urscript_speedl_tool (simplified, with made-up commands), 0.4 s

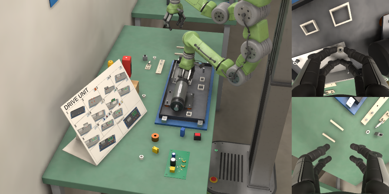R 150 1078 2104, 0 100 -1, -90 -1 -44, 51, tips 19 -34 147, 18 33 146, -18 33 146, -18 -33 146. L 193 1209 1731, -6 100 3, -53 0 -85, 12, tips 18 14 146, 18 -14 146, -18 -6 145, -18 6 145. Base. Camera 1246, -1 61 79, 100 2 0

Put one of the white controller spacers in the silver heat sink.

right: speedl(in_tool([0.000, 0.000, 0.000, 0.00, 0.00, 0.00]), a=5)
right: rq_move(152)
right: set_thumb([0.000, 0.000, 0.000])
right: set_index([0.000, 0.000, 0.000])
right: set_middle([0.000, 0.000, 0.000])
right: set_ring([0.000, 0.000, 0.000])
left: speedl(in_tool([0.000, 0.000, 0.000, 0.00, 0.00, 0.00]), a=5)
left: rq_move(221)
left: set_thumb([0.000, 0.026, 0.006])
left: set_index([0.000, -0.029, 0.008])
left: set_middle([0.000, -0.026, 0.008])
left: set_ring([0.000, 0.026, 0.008])
set_base([0.000, 0.000, 0.000])
